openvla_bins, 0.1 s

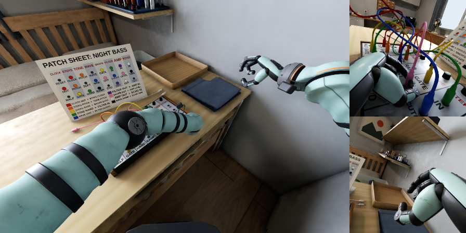R 215 -133 426, -55 18 82, -9 -98 15, 13, tips 14 22 91, 14 57 91, 5 37 62. L -112 33 605, -60 -14 79, 76 -40 51, 0, tips 18 -31 89, 16 -49 92, 5 -38 53. Base. Head -3 38. Camera 1321, 1 -67 -74

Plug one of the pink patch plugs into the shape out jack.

128 128 128 128 128 128 41 128 128 128 128 128 128 128 128 128 128 128 127 128 128 128 0 128 132 129 127 123 130 128 128 128 128 128 128 128 128
